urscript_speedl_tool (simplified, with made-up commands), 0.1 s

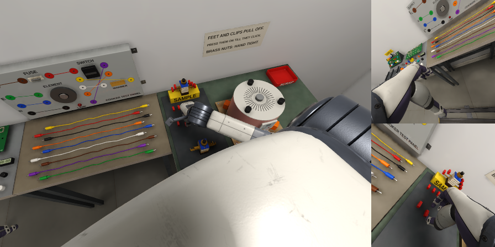R 2 691 410, -1 100 0, -28 0 96, 14, tips 15 26 125, 15 67 125, 6 43 74, -10 40 66, -21 39 60. L -465 594 -56, 0 100 0, 56 0 -83, 96, tips 15 12 123, 21 -106 124, 4 -106 125, -13 -107 122, -28 -104 102. Base. Head -34 60. Camera 1526, 0 87 50, 100 0 0

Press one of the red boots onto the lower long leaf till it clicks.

right: speedl(in_tool([0.001, 0.000, 0.004, 0.00, 0.00, 0.00]), a=5)
right: rq_move(219)
right: set_thumb([0.000, 0.000, 0.000])
right: set_index([0.000, 0.000, 0.000])
right: set_middle([0.000, 0.000, 0.000])
right: set_ring([0.000, 0.000, 0.000])
right: set_little([0.000, 0.000, 0.000])
left: speedl(in_tool([0.000, 0.000, 0.000, 0.00, 0.00, 0.00]), a=5)
left: rq_move(0)
left: set_thumb([0.000, 0.000, 0.000])
left: set_index([0.000, 0.000, 0.000])
left: set_middle([0.000, 0.000, 0.000])
left: set_ring([0.000, 0.000, 0.000])
left: set_little([0.000, 0.000, 0.000])
set_base([0.000, 0.000, 0.00])
set_head([0.00, 0.00])
